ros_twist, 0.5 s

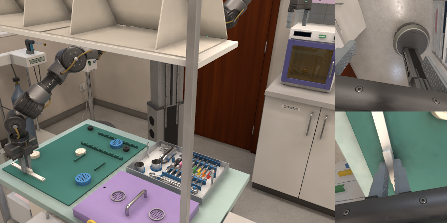R 181 -864 28, 0 0 -100, -41 91 0, 11. L 400 412 510, 0 0 -100, 0 -100 0, 110. Base. Camera 1314 -957 760, -75 50 -43, 55 83 1

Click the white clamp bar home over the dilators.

right_twist: {linear: {x: 0.009, y: 0.012, z: 0.123}, angular: {x: 0.00, y: 0.00, z: 0.00}}
right_gripper: {position: 0.000}
left_twist: {linear: {x: 0.000, y: 0.000, z: 0.000}, angular: {x: 0.00, y: 0.00, z: 0.00}}
left_gripper: {position: 0.110}
cmd_vel: {linear: {x: 0.000, y: 0.000}, angular: {z: 0.000}}
